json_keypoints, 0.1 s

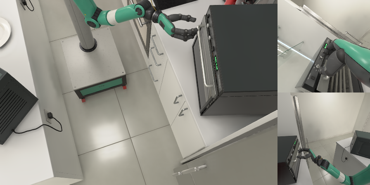R 540 510 366, 32 95 3, 95 -32 5, 45, tips 21 25 153, 34 91 155, 9 91 155. Camera 1123 34 1380, -32 12 -94, 32 95 1
{"arm": {"points": [501.5, 396.1, 362.4, 509.3, 520.2, 364.0, 571.2, 499.0, 367.0], "thumb": [20.8, 25.4, 152.9], "index": [33.7, 91.3, 154.9], "middle": [9.3, 91.2, 154.6]}}

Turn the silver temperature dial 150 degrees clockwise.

{"arm": {"points": [494.7, 377.9, 361.0, 503.8, 502.0, 363.9, 566.0, 479.7, 367.1], "thumb": [20.9, 24.9, 153.0], "index": [33.6, 91.5, 154.8], "middle": [9.3, 91.5, 154.6]}}
